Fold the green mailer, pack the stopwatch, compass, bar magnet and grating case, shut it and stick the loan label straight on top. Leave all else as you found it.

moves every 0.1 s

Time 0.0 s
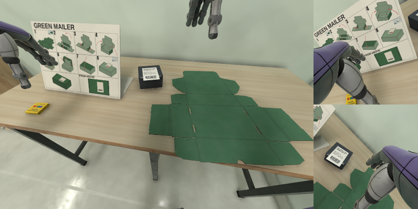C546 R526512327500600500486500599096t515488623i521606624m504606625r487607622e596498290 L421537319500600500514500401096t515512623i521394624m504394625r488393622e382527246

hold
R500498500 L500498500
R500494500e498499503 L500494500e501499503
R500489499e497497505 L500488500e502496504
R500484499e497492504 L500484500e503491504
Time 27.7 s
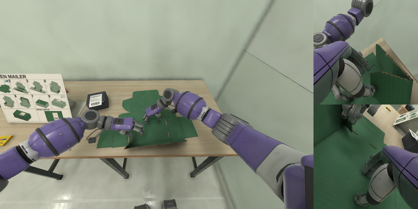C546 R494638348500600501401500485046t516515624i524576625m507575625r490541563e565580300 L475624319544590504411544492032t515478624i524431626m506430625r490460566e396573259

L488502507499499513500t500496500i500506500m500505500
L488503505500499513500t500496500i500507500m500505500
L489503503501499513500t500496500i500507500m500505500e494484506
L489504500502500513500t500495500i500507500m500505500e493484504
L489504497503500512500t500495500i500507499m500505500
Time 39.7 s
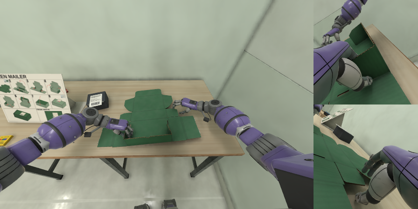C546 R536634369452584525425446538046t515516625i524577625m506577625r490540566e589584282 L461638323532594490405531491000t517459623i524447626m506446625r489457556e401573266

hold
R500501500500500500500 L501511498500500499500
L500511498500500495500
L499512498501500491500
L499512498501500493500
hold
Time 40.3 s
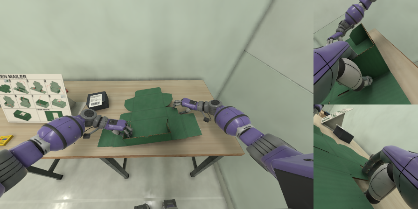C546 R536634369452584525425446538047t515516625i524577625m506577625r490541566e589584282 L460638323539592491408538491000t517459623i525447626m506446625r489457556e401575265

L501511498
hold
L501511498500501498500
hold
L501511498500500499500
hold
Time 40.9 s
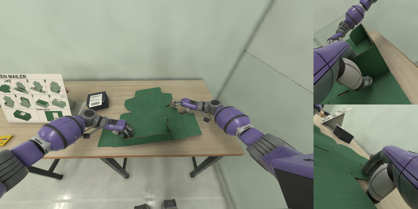C546 R536634369452584525425446538047t515516625i524577625m506578625r490541566e589584282 L460638323540591491408539491000t517459623i524447626m506446625r489457556e402575265

hold
R491501502 L501512497
R482501503
R479499502500499500500
R482495502 L501512497500501500500
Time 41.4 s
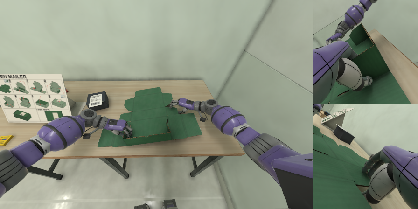C546 R531634369452584525425446538047t515516625i524577625m506577625r490541566e587585283 L460638323540591491408539491000t517459623i525447626m506446625r489457556e402575265

R486486502500499499500 L502512498500501504500
R489480500499498498500e510488505 L503512498499500509500
R485483500497494494500t500501499 L504511498499500512500
R479491500495491491500 L504511498499500513500e498491507
R474493499496490491500 L503511498499500513500
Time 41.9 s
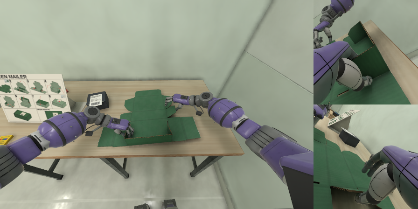C546 R523627369456587519420451534047t515515624i524577625m506577625r490540566e588579289 L461639324526596490404526490000t517458623i525447626m506446625r489457556e400571267

R472492498497491491500 L503511498499500514500
R471494498497493492500t500503500 L503511498498500514500
R469498498497494494500 L502511498498501513500
R471506498498494495500 L500511498499501508500
R472510498499495495500t500503500
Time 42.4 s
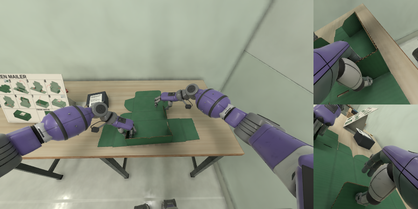C546 R508625367467594508409466524047t515515624i524577625m506577625r490541566e580575298 L462639323504599488401503490000t517460624i524448626m506447623r489457556e400566272

R477513499499496495500
R482515499499497496500
R486515499t501502500
R489515499500499498500
R493512500500499498500
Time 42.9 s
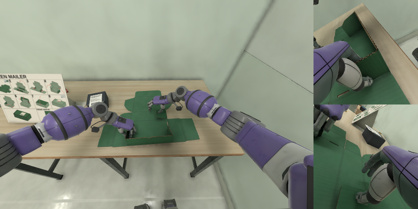C546 R498632365473596505406472519045t514517624i524577625m506577625r490540566e571577301 L462639323503599488400502490000t517460624i524448626m506447624r489457556e400566272

R495508501500499499500
Rt501500500
hold
hold
R506496502500500501500t500505500i500495500m500495500 L498504493507501503500t500491497i498506498m500504499
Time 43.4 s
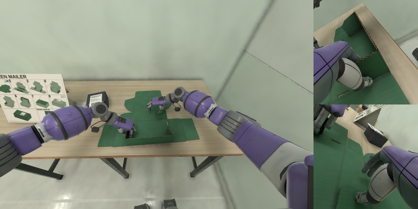C546 R497634365474597505405474518045t515518624i524577625m506577625r490541566e569577301 L462639323503599488400502490000t517460624i524448626m506447624r489457556e400566272

R512490503500501502500 L499496488514502504500t501500500i500501500m500501500
R514486503501501502500m500495500 L501489486518502503500t500501500i500499500m500500499
R514488501501500500500t499503500i500496500m500495500e514492500 L502485488517502502500t500502500m500499499
R514492501502497497500t499503500i500496500m500495500 L501483496510501501500t500502500i500497500m500498500
R512497501502495494500t500503500i500496500m500495500 L500485508502500500500t500502499i501493501m500497500
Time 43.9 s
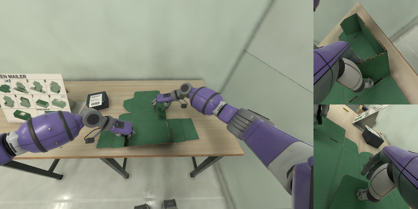C546 R504628367474596507405474516031t515524624i524570625m506569625r490541566e576574301 L462632319498599513400499493002t517464624i524448626m506445624r489457556e392561263

R511499501502494492500t500504500i500496500m500495500 L498491526494499499500t499508500i501485500m500491501r500501503
R512500501503493491500t500504500i500496500m500495500 L500497539490498499500t498515500i500479498m500485501r500501505e523501532
R512501502503493492500t500504500i500496500m500495500 L512503535491498499500t499518500i500481498m500481501r500501505e527504533
R512501502502493491500t500504500i500496500m500495500 L525508525494498499500t499513500i499486499m500486501r501501506e529508528
R511503501501494491500t500504500i500496500m500495500 L536513511t500506500r501501505e527510521
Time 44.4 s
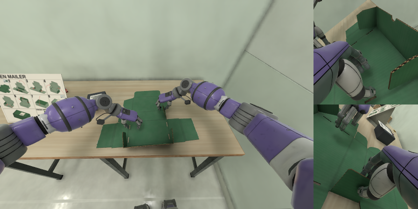C546 R511628367490599510401490502017t515530624i524564625m506561625r490540566e577570303 L469632335501600500401501490044t515483624i524424625m506424625r490459563e402563276

R510501501501494491500t500504500i500496500m500495500 L542514505
R509503500500495493500t500504500i500496500m500495500 L534516501
R508502501500496495500t500504500i500496500m500495500 L522517500r500500501
R507502501t500504500i500495500m500494500 L511518499
R507501499t500504500i499495500 L503517499
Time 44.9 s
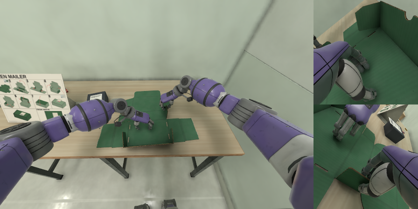C546 R516628368499599511400499495004t515535624i524557625m506553626r490540566e576567305 L482639336500600501401500490047t516486624i523424625m506423625r490460566e413568283

R506496491502500500500t500504500i499495500 L499515498
R504492484505500500500t500500499i500495500m500499499
R503490479508500501500t501504498i500499499m500496498 L498515498t499497501
R502492476510500501500t502512496i499496498m499492496r500500498 Lt499496501i500498501
R502495474511500501500t503521493i498493497m499489495r500500497 Lt498495501i500497501m500498501
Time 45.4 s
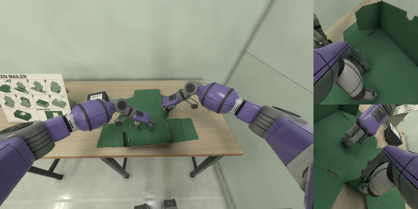C546 R518624359498597524400499495000t514537624i523552624m506551625r490541565e589567298 L482639337500600500401500489047t516487624i524425625m506424625r490459566e414568283

R502499474512500502500t503523492i498492497m499488494
R502504474512500502500r500500497 Lt498494500i500496501m500498501
R502508473511500501500t504522491m497488493r500500497e522499478 Lt498494500m500498501
R503513474511500501500t505522491e519501479 Lt498493500i500496501m500497501
R503517476511500501500m496488494r500500497 Li500495501
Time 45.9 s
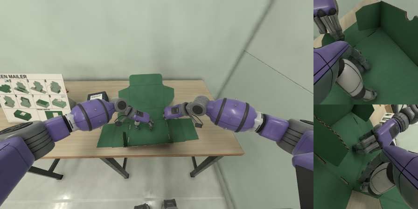C546 R519626347496589545400498495000t513538624i523550624m509551625r490541561e603567286 L482638337500600500401500489047t516486625i524424625m506423625r490459566e414568283

R503520480512500501500 Lt497493500
R502521484513500501500
R502521490515499502500t509523491r500501497 Lt497493499
R503518495515499502500 Lt497492499i501495500
R503513500509500501500
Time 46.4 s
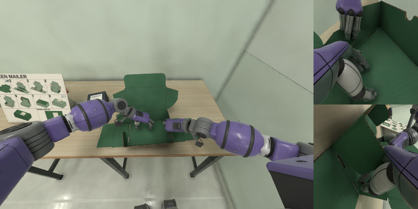C546 R520633339491572568400495492000t510538624i523550624m502551625r490542557e607574273 L482638337500600501401500489047t516485624i524423625m506422625r490459566e414568283

Rt510523491m503489495r500501499 Li501495500
R502506504
Lt497492499
Rt510524490i498493497r500501500
Rt511533484i497488494m501484491 L499501496500496497500
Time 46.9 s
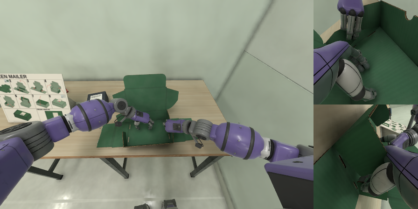C546 R519633339491572569400495492000t511538624i523550624m503551625r490543556e607575271 L482638337500600501401500489047t516485624i524423625m506422625r490459566e414568283

Rt511534483m501483491 L498480494501490495500t496491500i501495501
Ri498487493 L498459494502486492500t499494500i500499500m501500500e470483485
L497451494502485492500t502503501i499503500m500502500
L498459489501484492500t503506500m500502499
L499466484502484492500t502506501i500503500
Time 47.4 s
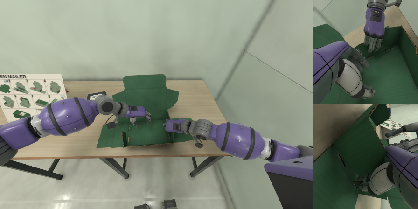C546 R519633339491571569400495492000t514538624i526548623m507550625r490543556e607575271 L481620332511599505407512465043t514480624i524421626m506422626r490459566e400561275

L502479476503484493500t501504500
L505491470504484493500
Rt509534482 L506497466504484492500
L506498465504485493500
L506498465504485493500
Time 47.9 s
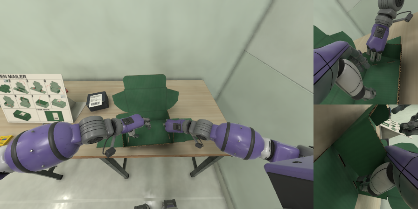C546 R519633339490571569400494492000t514538624i526549623m507551625r490543556e607576271 L484612314521596519426529439046t515484624i524422626m506423625r490459566e391566257

Rt510534482i493487493 L505498465505484493500
L504505473504486494500
L502514483503491496500
L501525492502495498500
Ri498487493 L501531499
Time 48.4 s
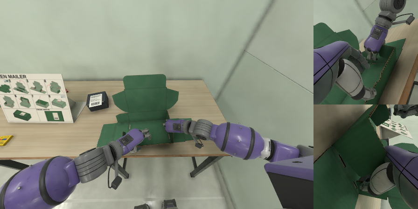C546 R519633339490571569400495492000t514539624i522550624m507551625r490543556e606576271 L486617304525592529441538429046t515484624i524422626m506423625r490459566e393578239

L501526505
L499513511
L499502515
L498497517
Rt511534482i500488494m498483490 L498495517
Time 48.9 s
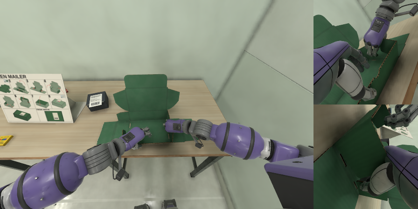C546 R519633339491572569400495492000t514539624i520550624m507551625r490543556e606576271 L485623311524592529441538429047t515485624i524422626m506423625r490459566e395580241

L499495517
R501508501500501500500 L499496513
R500510499502501500500 Lt500498500
R499512498503501500500i495487494
R499512497503501499500
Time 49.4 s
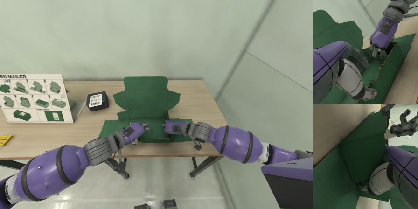C546 R519635339490568573400494492000t515538624i526549624m506550625r490543556e605578268 L485621315524592529441538429047t515484625i524422626m506423625r490459566e395579245

R499514497502501499500
R499516496503501499500t505534483i493490495
R501517495 Lt499498500
hold
Rt507533483i498487493
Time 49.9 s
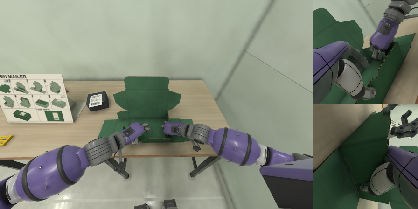C546 R518635338491568573400495493000t512539624i521551624m506550625r490543556e604580267 L485622315524593529441538429045t515483625i524422626m506423625r490459566e395579244

hold
R502515497 Lt499500500
hold
R502515497
L501498500t500500499
Lt500501499
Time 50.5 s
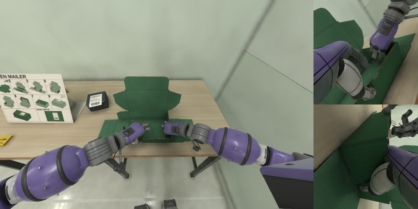C546 R518635338491569572400495493000t512539624i521551624m506550625r490543556e604580267 L485621314524592529441538429046t515483624i524422626m506423625r490459566e395579244

Lt500501500
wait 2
L501500503
L502500506
L502500507
L502500507t500498500
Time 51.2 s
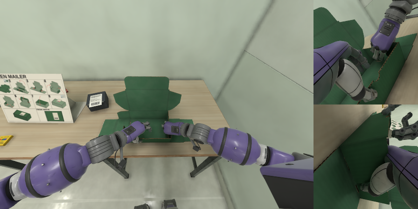C546 R518635338491569572400495493000t512539624i521551624m506550625r490543556e604580267 L486621316524593529441538429050t516487625i524422626m506423625r490459566e396579246

L502500505t499496500
L501500503t499494500
hold
Lt498492499
L498499501t498492499
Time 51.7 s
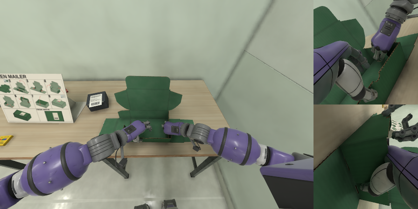C546 R518635338491568572400495493000t512539624i521551624m506550625r490543556e604580267 L486621317524593529441538429049t516487625i524422626m506423625r490459566e396579247

L487495497499503501500t498491499e486481501
L475490493498507503500t498492499
L469489496497512504500
R501515497504500500500 L469491500496515504500t498497500
R502515497 L470491503496514505500t498500500
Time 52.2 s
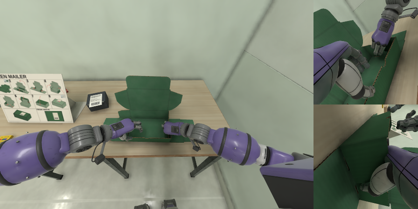C546 R518635338491568572400494493000t512539624i521551624m506550625r490543556e604580267 L473617315523595520427531439042t515479624i524422626m506423625r490459566e386561249

L473491504496512504500t499502500
L475493507496513504500t500503500
L480497512498513504500t501504501e499480512
L485500516499514504500e503497511
L490502518499515503500e507506514
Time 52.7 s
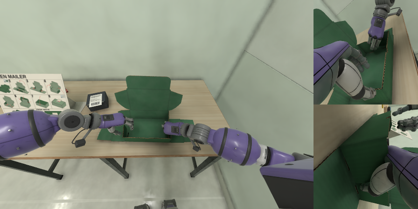C546 R518635338491568572400494493000t512539624i521551624m506550625r490543556e604580267 L462615319520597511413523456046t514483625i524422626m506423625r490459566e383547255

L492502521500516502500e510508517
L492505520501516502500e512510518
L494512517501513501500e512512517
L498525510500508501500
L503530504500505500500
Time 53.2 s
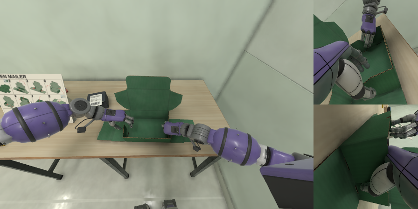C546 R518635338491568572400494493000t512539624i521551624m506550625r490543556e604580267 L459623328520598507404521480046t515483625i524422626m506423625r490459566e389553264

L510519503500509497500
L516503502500513494500
L520497499500512490500
L521497496500510486500
L520497492499508485500
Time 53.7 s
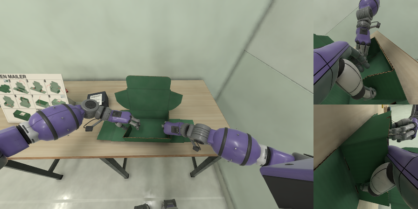C546 R518635338491568573400494493000t512539624i521551624m506550625r490543556e604580267 L468624327536593502407536498046t515484625i524422626m506423625r490459566e396563269

L518497488499507485500t501500499
L517499484499505487500e504512495
L515501482499503491500e501508493
L511501482499502493500t501499500e499507491
L507501485500501494500t501498500
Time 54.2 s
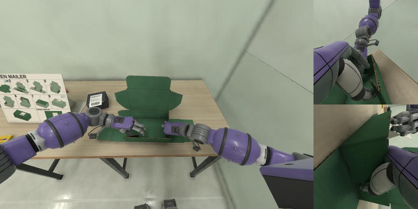C546 R518635338491568573400494493000t512539624i521551624m506550625r490543556e604580267 L478623318556583497417556505047t515485624i524422626m506423625r490459566e398569266

L503502490500501497500
L502502494
L501501497499500499500
L501501499
hold
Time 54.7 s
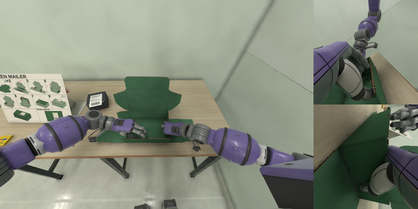C546 R517635338491568573400494493000t512539624i521551624m506550625r490543556e605580267 L478624316558582496419558506047t514484624i524422626m506423625r490459566e398570264

Lt502498501
hold
Li500502499m500501500
L497500505500499502500t501494500i500506500m500505500
L493500511500497505500
L491500514501497507500t500494499i500504500m500505500
L490501512501498509500t500495500i500506500m500504500
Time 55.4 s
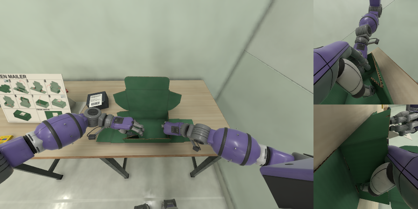C546 R517635338491568573400494493000t512539624i521551624m506550625r490543556e604580267 L476624319553585498415553503035t515478625i524428625m506428625r490459566e398569266

L490502509500498511500t500496500m500504500
Rt507532484 L491502508500498511500t500496500i500505500m500504500
L492503507501499511500t500495500i500506500m500504500
L491503506501499511500t500495500i500505500m500504500
L491503504502499510500t501495500i500505500m500504500e496486505
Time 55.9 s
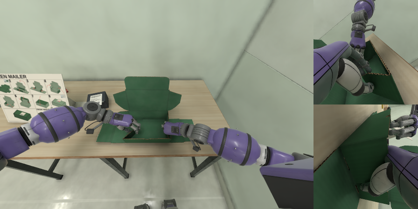C546 R517635338491568573400494493000t512539624i521551624m506550625r490543556e604580267 L470625324534594500406534501021t514471625i524437626m506434625r490459566e396563269

L492502502504500509500t501496500i500506500m500505500
L491502501506500510500t500495500i500506500m500505500
L491503500506499510500t500495500i499506500m500505500
L491502500506499509500t500495500i499506500m500505500
L491501500505499508500t500495500i500506500m500505500
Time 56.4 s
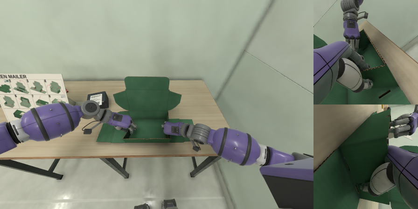C546 R517635338491568573400494493000t512539624i521551624m506550625r490543556e604580267 L464627324517598510401516503006t515464625i524445626m506441625r490459566e393556268

L491502499505499508500t500495500m500505500
L492502499505498508500t500498500m500505500
L493502499505498508500t501497499i499503499m500501499
L495501498505498507500t503484494i497510496m499505497r500500498
R503514499501502499500 L498501499503499505500t504472487i496515493m499511493r500500497
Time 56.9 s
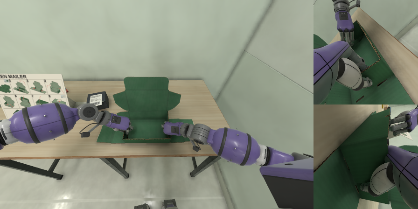C546 R517635338491568573400494493000t512539624i521551624m506550625r490543556e604580267 L459628324502598520400502500000t514462625i524448626m506446624r490459566e390552267

R502513500497504499500 L499502501501499502500t505467483i495519491m499513492
R501511503495504500500 L500502501i493519491m499512493r500500497
R501508505494502500500 L500502499500498500500r500500497
R501506507495500499500 L501502499498497500500
R502506508498499499500 L501503499496497500500r500500497
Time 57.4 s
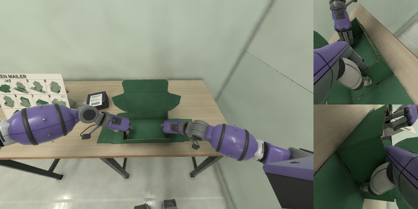C546 R517636338494576565400495496000t512539624i521551624m506550625r490543556e603579271 L459628324499598520400500497000t514460624i525448626m505447624r490459561e390552267

R502506507500498500500 L501504500494496500500
R502506505500497500500 L501506499493497500500r500499497
R502506507499497499500 L501507499493497499500
R502506507499497499500 L501507499493497499500
R502507505501498500500 L500506499495498500500r499499499
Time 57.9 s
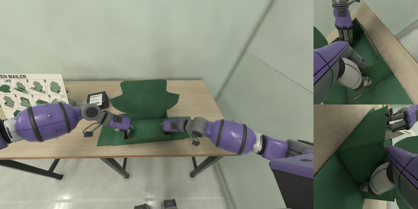C546 R517637341490575565401495490000t512539624i521551624m506551625r490543556e604576275 L460630324500600509400501490000t514460624i525449626m505448624r490458557e392553269

R502509502504500500500
R502511501505501500500
R503513501506501500500
R504514500 Li493520490r500499499
R504514500502500499500
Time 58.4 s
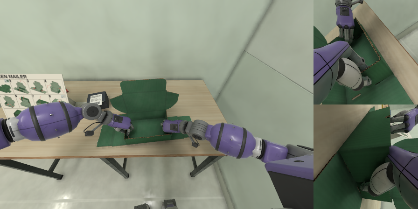C546 R516637341489570570401494490000t512539624i521551624m506551625r490543556e603578273 L460630324500600508401500489000t514460624i525449626m505448624r489457556e392553270

R504514501
hold
Lt505471486i494518491m500510495
L499501499t502487495i497508497m500505498
L499499500t500501500i501500500m501500500
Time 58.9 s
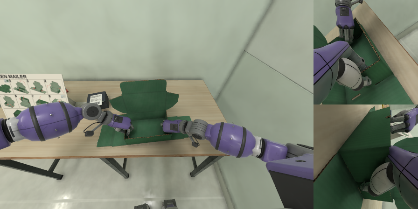C546 R516637341489571569401494490000t512539624i521551624m506551625r490543556e603578273 L460630324500600507401500489000t514460624i524448626m504448624r489457556e392553269

L499497501i501499500m501499500
L499495501t500501500i500498500m500498500
L495483503498499498500t500501500i500498500m499497500e496491498
L489468506495496495500t500503500i500497500m499496500e492486495
L478468508495494494500t501509500i501488499m500489501r500502504e488487488
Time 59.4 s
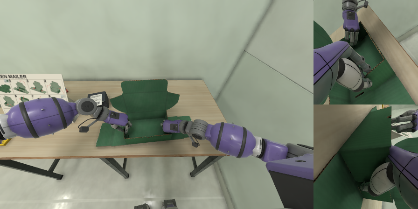C546 R516637341489571570401494490000t513539624i521551624m506551625r490543556e603578273 L457622324503600504401503486005t514464624i525444626m504444624r489457556e390549268

L466481508497493495500t501514500i500480499m501484501r501503506e488493483
L458492511499492496500t501517500i500481499m502481501r501502507e489497482
L458503513500492497500t500513500i498488500m501486501r500501506e493501486
L460512515501493497500m501494500r500500504e498506492
L461516519501492497500t500503500
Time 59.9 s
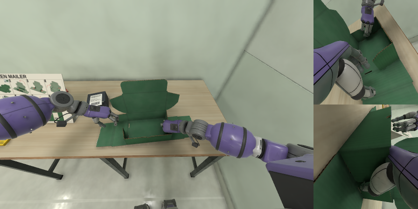C546 R516637341489571570401494490000t513539624i521551624m506551625r490543556e604578273 L439618329510600503404510474044t515482625i524423625m506423625r490460564e386548260

L464519521501492497500r500500501
L472517523501493497500r500500501
L481512527502494496500
L491508531503495495500
L499507531503496495500
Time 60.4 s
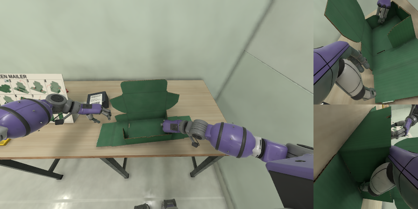C546 R516637341489571570401494490000t513539624i521551624m506551625r490543556e603578273 L423626344518598508410520462046t515484625i524423626m506423625r490460566e392556267

L503507528503497496500
L509507520502498498500
L517508511e508504508
L520508503501499500500e501501501
L520507498
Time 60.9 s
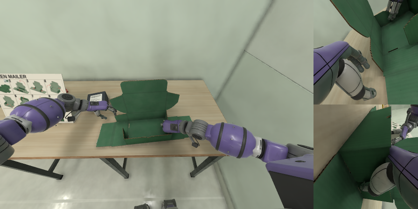C546 R516637341489571569401494490000t513539624i521551624m506551625r490543556e603578273 L429630352522597512412525460046t515484625i524423626m506423625r490460566e398560273

L513504498
L506502499
hold
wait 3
L500501501
L500502501
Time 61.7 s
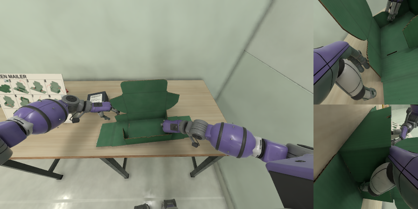C546 R516637341489571570401494490000t513539624i521551624m506551625r490543556e603578273 L433631352522597512412525459046t515484625i524423626m506423625r490460566e398561273

hold
hold
L500503490505505500500
L499504480510510500500
L500503479511511503500
